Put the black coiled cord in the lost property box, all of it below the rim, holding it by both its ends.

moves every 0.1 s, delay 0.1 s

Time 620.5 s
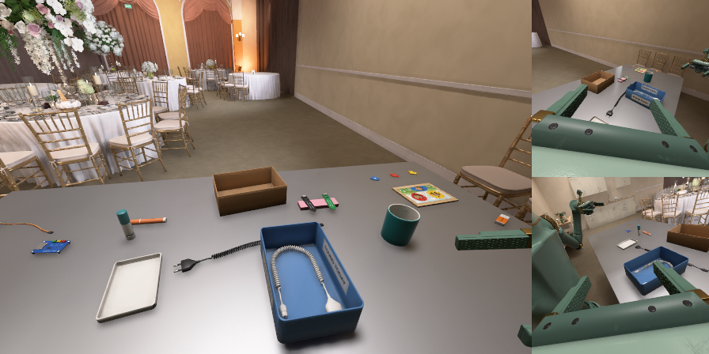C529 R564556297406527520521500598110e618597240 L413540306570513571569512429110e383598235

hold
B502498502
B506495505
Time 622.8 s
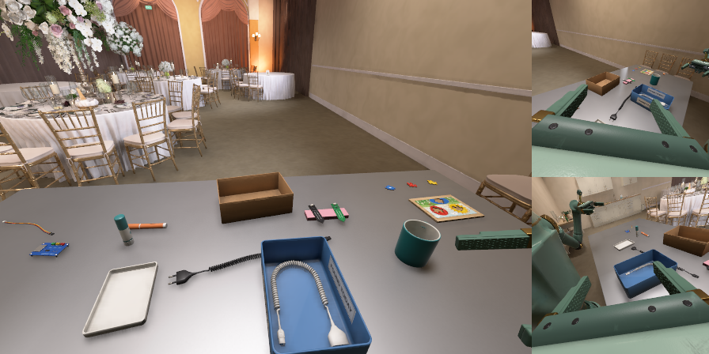C528 R564556297406527520521500598110e618597239 L413541306570513571569512429110e383598235

B509493506
B509493507
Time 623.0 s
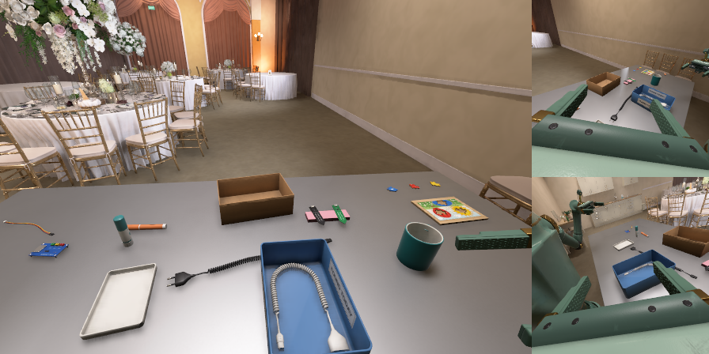C528 R564556297406527520521500598110e618597239 L413541306570513571569512429110e383598234

B508493507
B508493506
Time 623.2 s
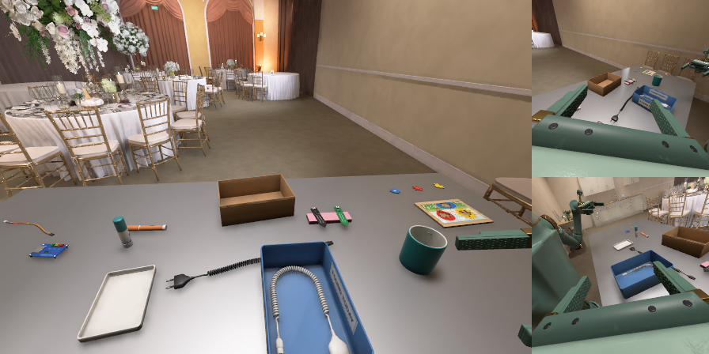C529 R564556297406527520521500598110e618596239 L413541305570513571569512429110e383598234

B508494506
B508494506
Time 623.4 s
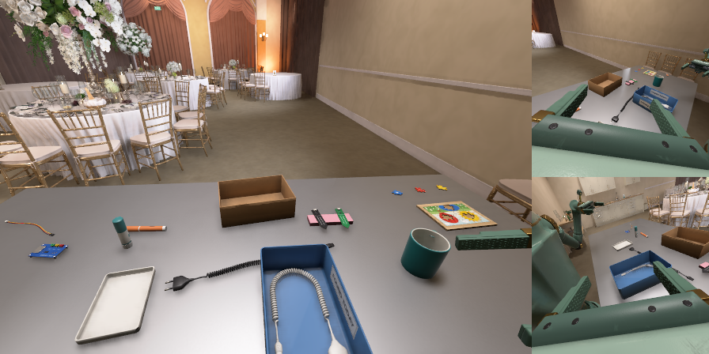C528 R564556297406527520521500598110e618597239 L413540306570513571569513429110e383598235

B508494506
B507494506
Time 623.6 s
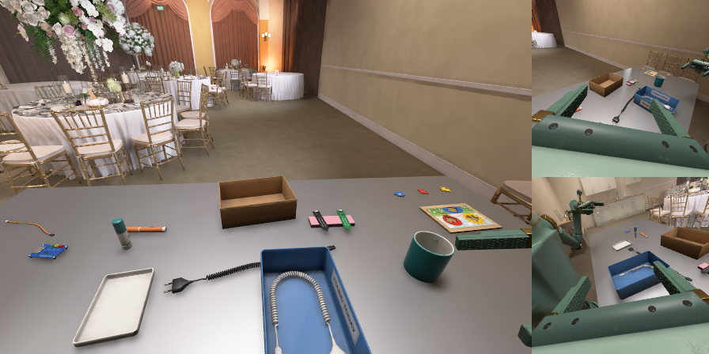C529 R564556297406527520521500598110e618597239 L413541306570513571569512429110e383598234

B506494505
B506495504
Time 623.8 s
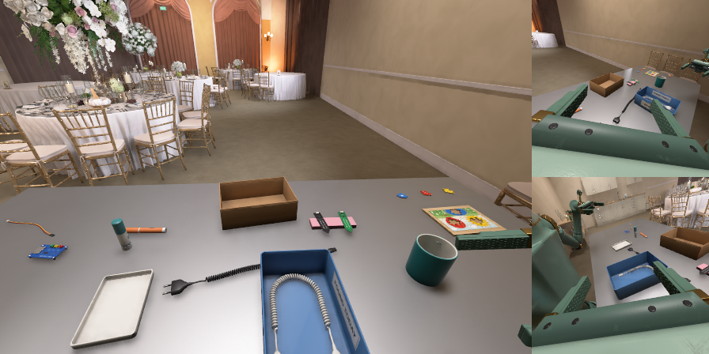C529 R564556297406527520521500598110e618596239 L413541305570513571569512429110e383598234

B506496504
B505496504
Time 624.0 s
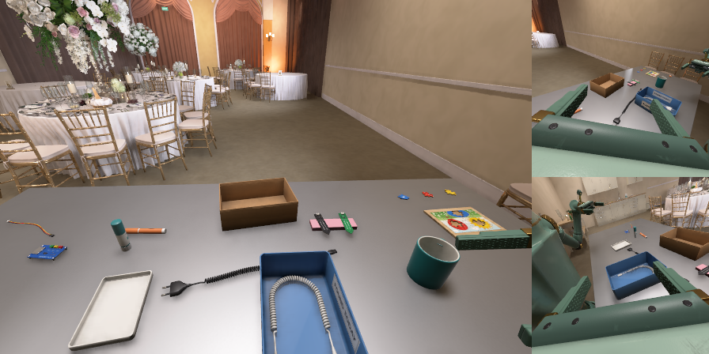C528 R564556297406527520521500598110e618597239 L413540306570513571569513429110e383598235

B504496504
B503497503
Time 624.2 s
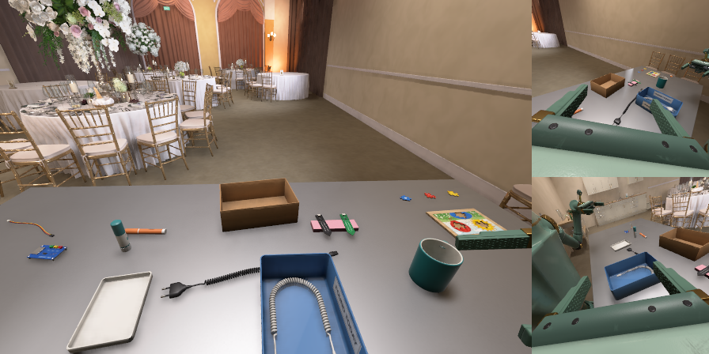C529 R564556297406527520521500598110e618596239 L413541305570513571569512429110e383598235

B503498502
hold
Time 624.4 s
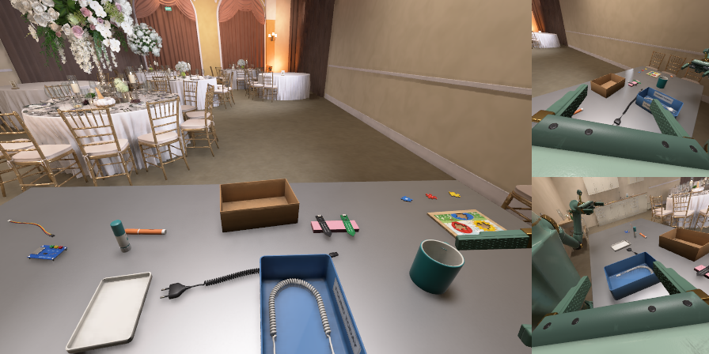C529 R564556297406527520521500598110e618597240 L413540305570513571569513429110e383598235

B501499501
hold
